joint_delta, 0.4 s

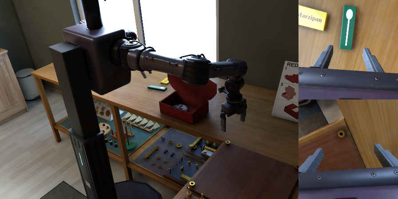R joints 89 85 -108 94 -70 -1 19, 412 -495 911, 0 0 -100, 99 -17 0, 110. L joints 80 57 -102 80 -55 12 44, 565 299 887, 11 -31 -94, -94 -34 0, 64. Torso joints 799. Base. Camera -544 -1140 1723, 53 69 -49, 75 -65 -12

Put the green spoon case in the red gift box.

R500498500498500501500500 L466445497444524502492500 B500500500
